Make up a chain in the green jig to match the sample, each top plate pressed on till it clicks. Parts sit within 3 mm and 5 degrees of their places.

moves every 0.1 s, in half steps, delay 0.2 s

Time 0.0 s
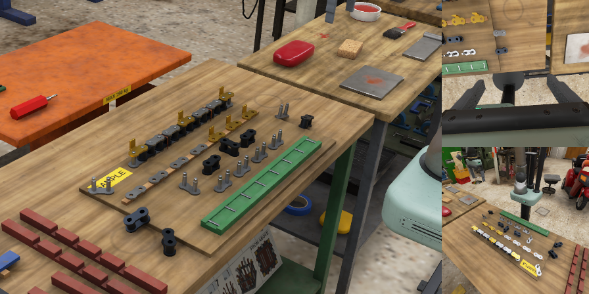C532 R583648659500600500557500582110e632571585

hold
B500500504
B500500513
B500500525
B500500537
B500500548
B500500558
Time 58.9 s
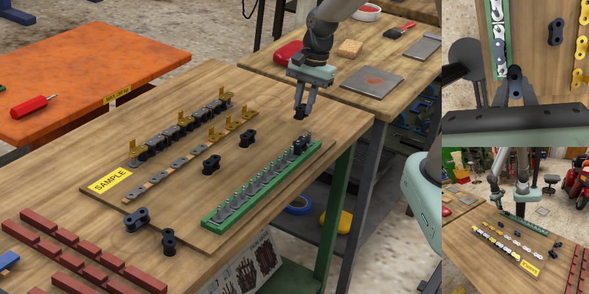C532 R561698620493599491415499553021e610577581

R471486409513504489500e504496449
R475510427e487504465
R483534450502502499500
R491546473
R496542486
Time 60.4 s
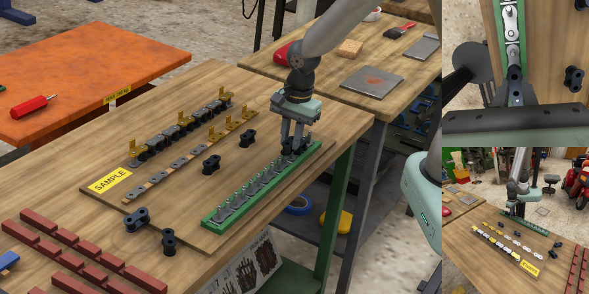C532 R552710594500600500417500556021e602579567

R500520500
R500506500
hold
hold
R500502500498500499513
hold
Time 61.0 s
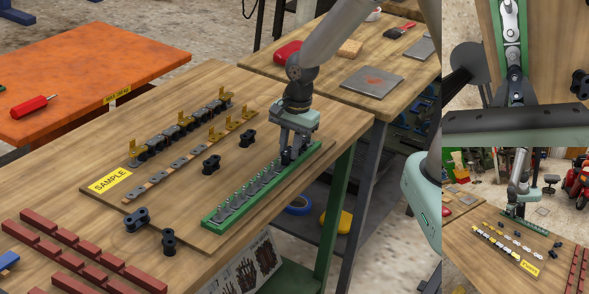C532 R553714594500600500417499556021e598582567

hold
hold
R500488500
R500470500
R495444505
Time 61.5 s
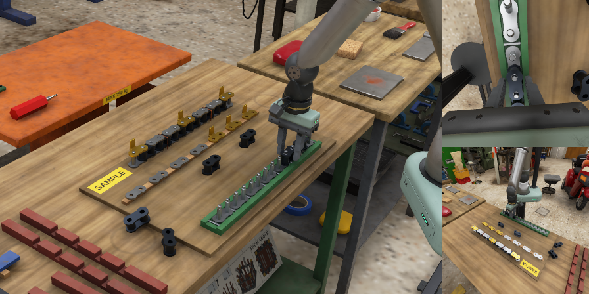C532 R553715594500600500417500556034e597582568

R486420513
R471428529501500498508
R448462554
R431496570e440532514
R428518573500500500500e424544520
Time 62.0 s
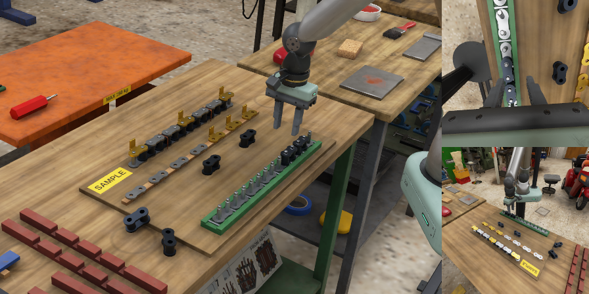C532 R546698600500600500417500556042e604578569

R436534565
R445544557
R462546539
R480546519
R492534506
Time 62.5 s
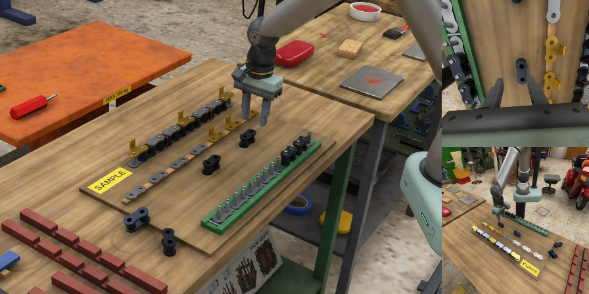C532 R531706616501600500417501556042e588588574

R499516502
hold
hold
hold
R498514499
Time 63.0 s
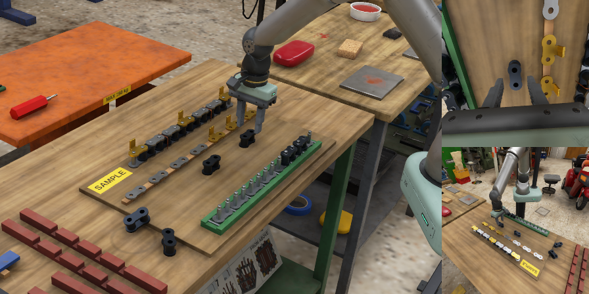C532 R529711618500600500417500556042e583593577

R498526499
R500532500
R502528501
R500518500
hold
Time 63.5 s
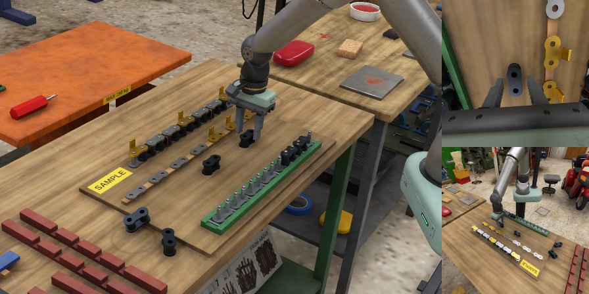C532 R529717618500600500417500556042e581595578

R500500500
R500500500500500500460
R500500500500500500460
R500500500500500500463
hold
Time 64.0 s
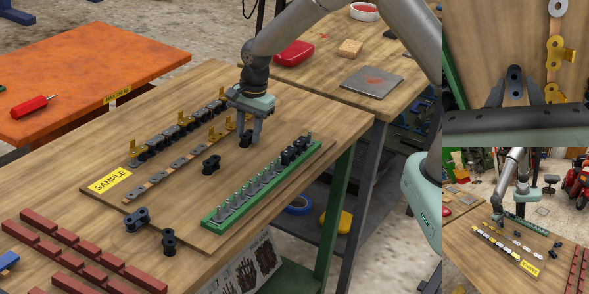C532 R529718618500600500417500556021e580596578

R500496500
R501478498
R503458490
R513440468e540462470
R523430446e554452457
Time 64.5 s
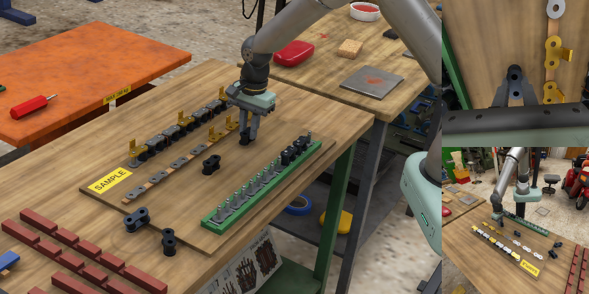C532 R529714617500600500417500556021e582594577

R532438424e561452453
R537456411
R538466403
R537470404
R534488416
